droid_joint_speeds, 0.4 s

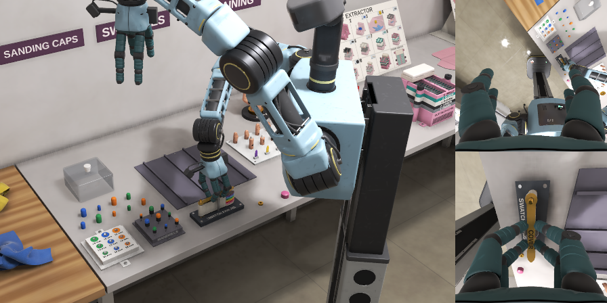R joints 84 50 -118 125 -105 67 -52, 306 -162 69, -13 0 -99, 64 -77 -9, 7, tips 19 -11 130, 19 12 130, -19 11 131, -19 -12 131. L joints 154 6 -139 46 -23 115 -64, 454 141 623, 0 0 -100, 0 -100 0, 112, tips 19 66 131, 19 -66 131, -19 -66 131, -19 66 131. Torso joints 770. Base. Camera 187 1280 1168, 5 -84 -55, -100 -8 3

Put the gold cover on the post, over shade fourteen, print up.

[-0.03, 0.02, -0.06, 0.14, -0.37, -0.01, 0.21, 1.00, 0.000, 0.000, 0.000, 0.003, -0.003, -0.002, 0.003, 0.002, 0.002, 0.003, 0.001, -0.001, -0.01, 0.00, 0.00, -0.01, 0.00, 0.00, 0.00, 0.00, 0.000, 0.000, 0.000, 0.000, 0.000, 0.000, 0.000, 0.000, 0.000, 0.000, 0.000, 0.000, 0.000, 0.000, 0.000, 0.000]
